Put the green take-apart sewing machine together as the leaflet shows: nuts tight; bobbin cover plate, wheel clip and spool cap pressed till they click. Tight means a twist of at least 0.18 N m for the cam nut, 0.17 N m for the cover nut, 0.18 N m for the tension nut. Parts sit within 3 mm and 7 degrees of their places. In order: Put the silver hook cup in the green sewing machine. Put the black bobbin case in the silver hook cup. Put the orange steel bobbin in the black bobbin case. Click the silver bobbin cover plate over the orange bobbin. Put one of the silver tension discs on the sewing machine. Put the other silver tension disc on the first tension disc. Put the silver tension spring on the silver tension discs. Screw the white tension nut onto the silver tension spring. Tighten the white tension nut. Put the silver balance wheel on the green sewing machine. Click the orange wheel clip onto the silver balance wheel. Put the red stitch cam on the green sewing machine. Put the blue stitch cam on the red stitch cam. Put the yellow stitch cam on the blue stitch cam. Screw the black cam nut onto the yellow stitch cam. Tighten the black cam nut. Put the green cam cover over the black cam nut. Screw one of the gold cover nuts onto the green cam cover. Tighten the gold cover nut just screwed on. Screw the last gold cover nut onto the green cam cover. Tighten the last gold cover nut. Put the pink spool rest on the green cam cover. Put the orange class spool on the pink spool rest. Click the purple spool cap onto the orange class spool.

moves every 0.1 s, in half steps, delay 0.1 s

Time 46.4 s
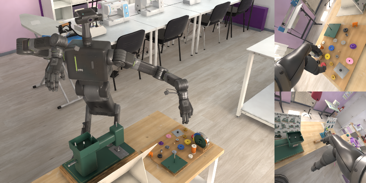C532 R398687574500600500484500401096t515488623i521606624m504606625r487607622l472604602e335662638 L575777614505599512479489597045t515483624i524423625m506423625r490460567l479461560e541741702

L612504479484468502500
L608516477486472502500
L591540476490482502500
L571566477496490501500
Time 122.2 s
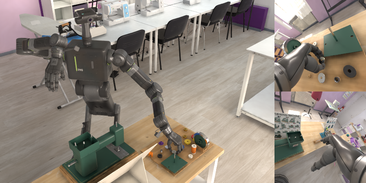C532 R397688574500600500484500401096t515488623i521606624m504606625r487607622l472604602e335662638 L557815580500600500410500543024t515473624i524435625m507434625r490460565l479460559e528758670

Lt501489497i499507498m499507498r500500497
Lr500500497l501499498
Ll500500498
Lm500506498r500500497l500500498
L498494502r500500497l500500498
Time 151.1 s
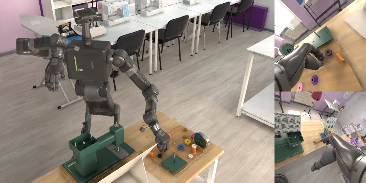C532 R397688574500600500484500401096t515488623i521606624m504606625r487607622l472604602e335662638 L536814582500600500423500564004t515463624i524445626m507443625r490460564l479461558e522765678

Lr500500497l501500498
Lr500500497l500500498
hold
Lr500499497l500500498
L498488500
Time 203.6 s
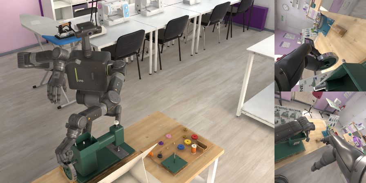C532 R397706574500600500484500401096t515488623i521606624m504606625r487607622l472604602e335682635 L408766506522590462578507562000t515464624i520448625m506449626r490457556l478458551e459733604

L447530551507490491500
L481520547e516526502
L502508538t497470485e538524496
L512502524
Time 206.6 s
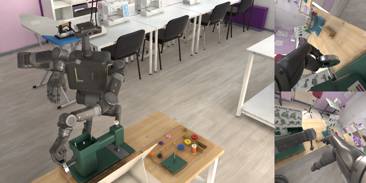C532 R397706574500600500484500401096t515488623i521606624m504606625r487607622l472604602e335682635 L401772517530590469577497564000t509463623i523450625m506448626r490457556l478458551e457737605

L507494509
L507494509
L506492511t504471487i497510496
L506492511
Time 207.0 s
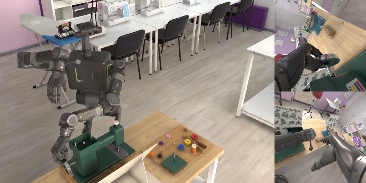C532 R397706574500600500484500401096t515488623i521606624m504606625r487607622l472604602e335682635 L403773518530590469577497564000t510462623i524449625m506447626r490457556l478458551e459738605

hold
Lt506471487i497511496m499520488
L501494504
hold
hold
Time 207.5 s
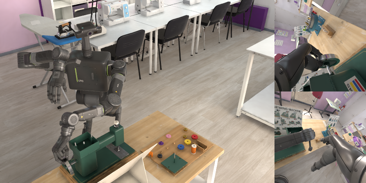C532 R397706574500600500484500401096t515488623i521606624m504606625r487607622l472604602e335682635 L404772519530590469577496564000t510463623i523448625m506447626r490457556l478458551e461739605

Lt506471486i497512494m499520487
hold
hold
Lt507471486m499519488
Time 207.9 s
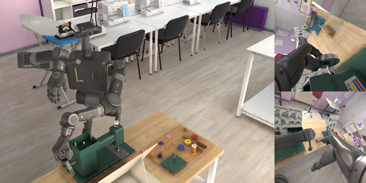C532 R397706574500600500484500401096t515488623i521606624m504606625r487607622l472604602e335682635 L404772519530590469577496564000t510463623i523449625m505447626r490457556l478458551e461739605

L499494504
L497494505
Lt508471486i497512495m498521487
hold
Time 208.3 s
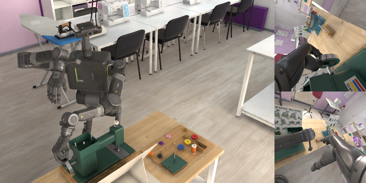C532 R397706574500600500484500401096t515488623i521606624m504606625r487607622l472604602e335682635 L404772519530590469577496564000t511463623i523449625m506447626r490457556l478458551e461739605

hold
L499494506496498501500
L499494508490494500500t509471486
L500494510486488498500
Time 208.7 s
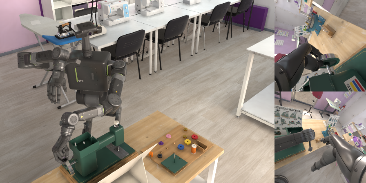C532 R397706574500600500484500401096t515488623i521606624m504606625r487607622l472604602e335682635 L404772519530590468576498565000t511463623i523448625m506447626r490457556l478458551e461739605

L500496510486486498500
L500496512486486498500
L500496512484488498500
L500496510488490498500
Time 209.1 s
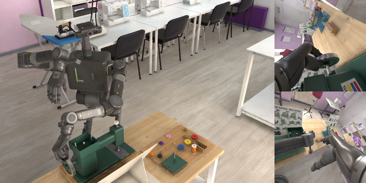C532 R397706574500600500484500401096t515488623i521606624m504606625r487607622l472604602e335682635 L404772520535586462570504571000t513463623i523448625m506448626r490457556l478458551e464742605

hold
L499498508493498495500t509470486i497514494
L498500514486498488500
L499504518481498481500
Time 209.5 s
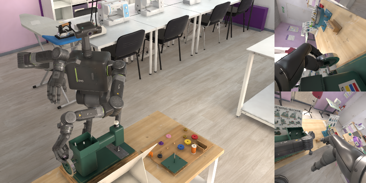C532 R397706574500600500484500401096t515488623i521606624m504606625r487607622l472604602e335682636 L404772520537583458568507573000t513463623i524448625m506448626r490457556l478458551e465744605

L499504520478498477500t509470486i495512495
L499506522476500477500
L501508522476498477500
L503508522478498477500t508471486i495515493m498522486
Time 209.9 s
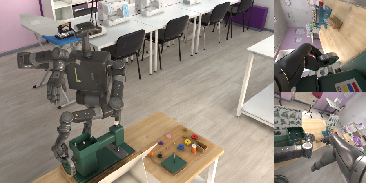C532 R397706573500600500484500401096t515488623i521606624m504606625r487607622l472604602e335682636 L403773522548568444570509571001t515462623i525447626m507447626r490457556l478458551e465747606

L505508521478496477500
L501494504500500500500
Lt506473487i495518492
hold
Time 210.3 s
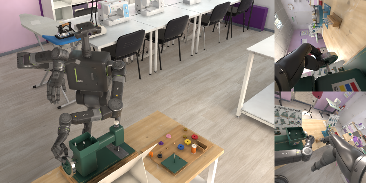C532 R397706573500600500484500401096t515488623i521606624m504606625r487607622l472604602e334682636 L403774523551561439571510570000t517462623i525446626m506448626r490457556l478458551e465749607

Li495517493m499520488
L503496508i493515493m499520487
hold
hold
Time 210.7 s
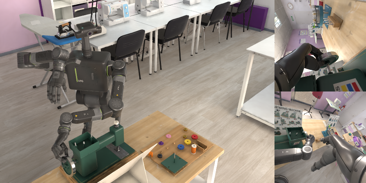C532 R397706574500600500484500401096t515488623i521606624m504606625r487607622l472604602e335682636 L403774523550562440571510570000t518462623i526446626m506448626r490457556l478458551e465748607

L498496502t503473487i495518492m499519488
L491496497
L490496498i498520491
Li501521490
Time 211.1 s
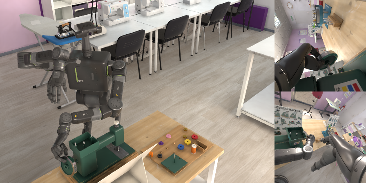C532 R397706574500600500484500401096t515488623i521606624m504606625r487607622l472604602e335682636 L403774522551562440570510570000t518462623i517447625m506450625r490457556l478458551e464748607

Lt501472487
Li498517493
Li497513494
Lt500470486i496512495
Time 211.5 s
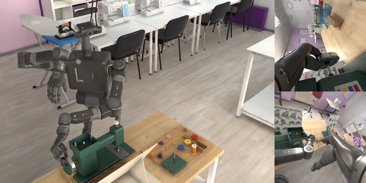C532 R397706574500600500484500401096t515488623i521606624m504606625r487607622l472604602e335682635 L402774521551562441570510571000t519464624i525449625m506449625r490457556l478458551e463748607

Li495510496
Li496512495
hold
Lt500470486i496514494
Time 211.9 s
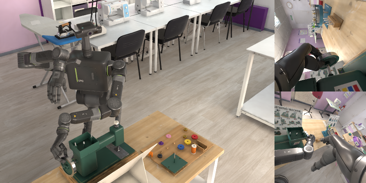C532 R397706574500600500484500401096t515488623i521606624m504606625r487607622l472604602e335682635 L402774522551562441570510571000t518464624i524448626m506449625r490457556l478458551e463748607

hold
hold
L497496505502500498500t500470486i498516493
L497498505502500490500
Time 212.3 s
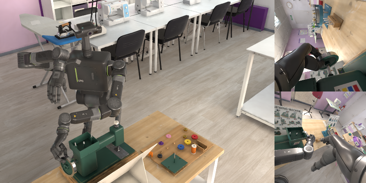C532 R397706574500600500484500401096t515488623i521606624m504606625r487607622l472604602e335682635 L402774522551562441570510571000t518463624i521447626m506450625r490457556l478458551e463748607

L497498505505502483500
L497498505507502479500t499470486i496509496
L499498504507502477500
L499498504507502477500
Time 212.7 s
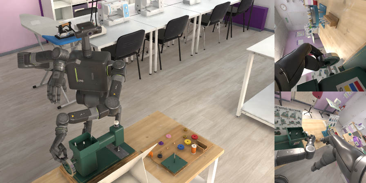C532 R397706574500600500484500401096t515488623i521606624m504606625r487607622l472604602e335682635 L402774522557558442571499570000t518464624i526448625m506449625r490457556l478458551e460746606

L499498504505502481500i495511495
L501502504504500487500
L503506506499498492500i496513494
L503508510490498489500t498471486i496514494
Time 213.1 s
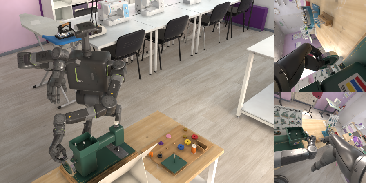C532 R397706574500600500484500401096t515488623i521606624m504606625r487607622l472604602e335682635 L402775522563554444572489569000t517463624i524447626m506449625r490457556l478458551e455744607

L504510514483500484500
L506512515481500481500
L508512515479498479500
L511512517479496479500t499472487i497516493
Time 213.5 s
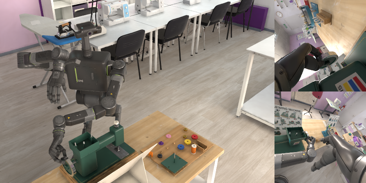C532 R397706574500600500484500401096t515488623i521606624m504606625r487607622l472604602e335682636 L401776523567540438571490569000t517463623i523446626m506448626r490457556l478458551e455746607

L511512517479498479500
L508512515479498479500
L508516513479498479500i495511496
L508514513481498481500
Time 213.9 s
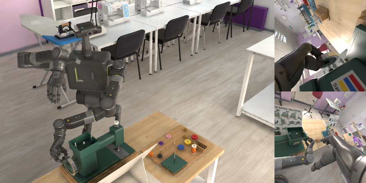C532 R397706574500600500484500401096t515488623i521606624m504606625r487607622l472604602e335682635 L403777525571523433570491571000t517463624i527448625m506448625r490457556l478458551e454750608

L512508512
L514502512495500497500t498471487i495514494e510500498
L514500514498504500500e523498494
L514500514498508502500
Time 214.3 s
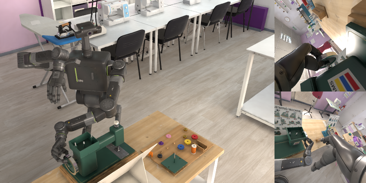C532 R397706574500600500484500401096t515488623i521606624m504606625r487607622l472604602e335682635 L404779527571511431570492571000t517463624i525447626m506448625r490457556l478458551e455752609

L514500514498508502500
L512498514
L510498513500502500500
L510498511
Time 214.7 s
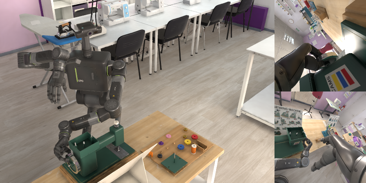C532 R397706574500600500484500401096t515488623i521606624m504606625r487607622l472604602e335682635 L406779529568511427574493567000t516463624i525447626m506449625r490457556l478458551e462752608

L507498509
L507498509
L507498509
hold
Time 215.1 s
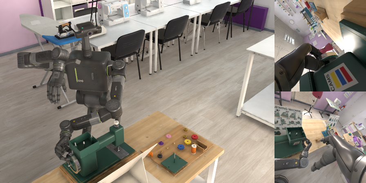C532 R397706573500600500484500401096t515488623i521606624m504606625r487607622l472604602e335682635 L407779530567511426574493566000t517463624i525447626m506448625r490457556l478458551e464752608

Lt498472487i495516493m498518489
hold
hold
L503496504500500500500
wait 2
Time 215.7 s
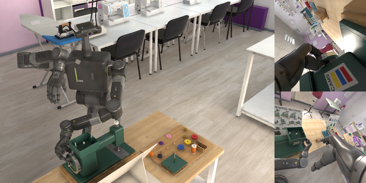C532 R397706574500600500484500401096t515488623i521606624m504606625r487607622l472604602e335682636 L407778529566511426575494566000t517463624i526447626m507448625r490457556l478458551e464752608

hold
Lt498481492i496510496m498513493
L505500505t499495499i499502500m499503499
L507502507502496500500t500501500i500499500m500499500
Lt500502500i500499500m500499500
